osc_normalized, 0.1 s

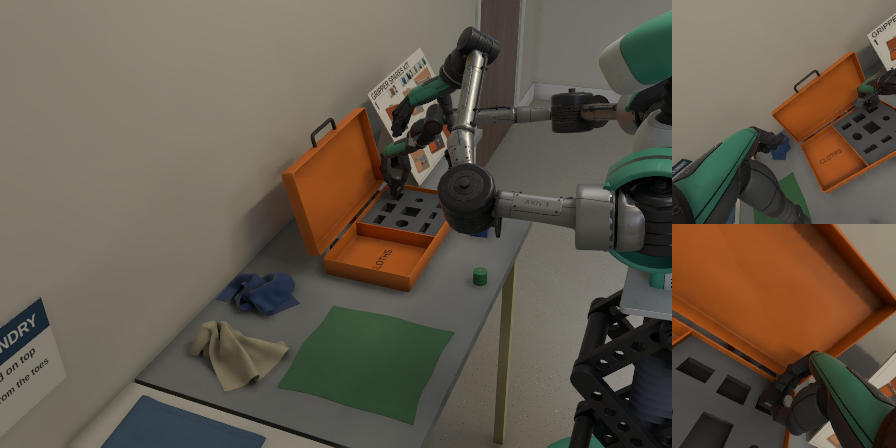R 691 -361 882, 3 -3 -100, 99 -11 3, 15, tips 15 28 124, 24 58 126, 6 59 125, -10 43 56, -22 42 51. L 495 -53 1184, 0 -1 -100, -100 0 0, 96, tips 15 12 123, 21 -106 124, 4 -106 125, -13 -107 122, -28 -104 102. Base. Camera 25 1323 1838, 39 -77 -51, -91 -42 -6

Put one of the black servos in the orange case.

[0.000, -0.001, -0.007, 0.000, 0.000, 0.000, 0.99, 0.000, 0.000, 0.000, 0.000, 0.000, 0.000, 0.000, 0.000, 0.000, 0.000, 0.000, 0.000, 0.000, 0.000, 0.000, 0.000, 0.000, 0.000, 0.000, 0.000, 0.000, -1.00, 0.000, 0.000, 0.000, 0.000, 0.000, 0.000, 0.000, 0.000, 0.000, 0.000, 0.000, 0.000, 0.000, 0.000, 0.000, 0.000, 0.000, 0.000]
